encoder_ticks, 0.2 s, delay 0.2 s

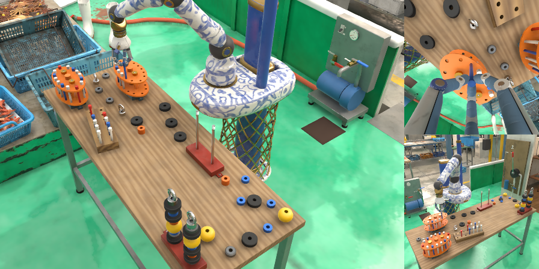R joints 11 35 -46 101 28 57 1, 384 -330 221, -1 -1 -100, 36 -93 1, 9, tips 0 -13 146, 11 6 146, -10 6 146. Torso joints 578. Base. Camera 1098 1301 1326, -44 -60 -67, -82 58 1
2170,2441,1523,3198,2369,2692,2062,9,0,-13,146,11,6,146,-10,6,146,578,0,0,2048

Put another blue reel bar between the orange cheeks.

2201,2499,1567,3234,2426,2606,2017,24,0,11,131,-20,-13,119,21,-12,119,578,0,0,2048
